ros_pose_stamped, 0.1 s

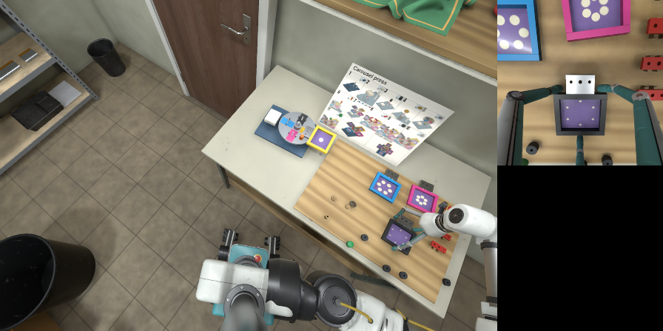R 311 -617 21, 1 0 -100, -84 -55 0, 113, tips 0 -47 199, 40 23 200, -83 48 200. Base. Camera 131 -3 959, 36 6 -93, 16 -99 -1
pose: {position: {x: 0.3110, y: -0.6172, z: 0.0210}, orientation: {x: -0.880, y: 0.476, z: -0.003, w: 0.000}}
gripper: {position: 0.1134}
thumb: {thumb_x: 0.0000, thumb_y: -0.0469, thumb_z: 0.1994}
index: {index_x: 0.0403, index_y: 0.0232, index_z: 0.1996}
middle: {middle_x: -0.0831, middle_y: 0.0477, middle_z: 0.1996}
base: {forward: 0.0000, left: 0.0000, turn_left: 0.000}

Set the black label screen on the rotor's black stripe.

pose: {position: {x: 0.3108, y: -0.6174, z: 0.0150}, orientation: {x: -0.880, y: 0.476, z: -0.003, w: 0.001}}
gripper: {position: 0.1130}
thumb: {thumb_x: 0.0000, thumb_y: -0.0461, thumb_z: 0.1990}
index: {index_x: 0.0401, index_y: 0.0229, index_z: 0.1996}
middle: {middle_x: -0.0830, middle_y: 0.0477, middle_z: 0.1997}
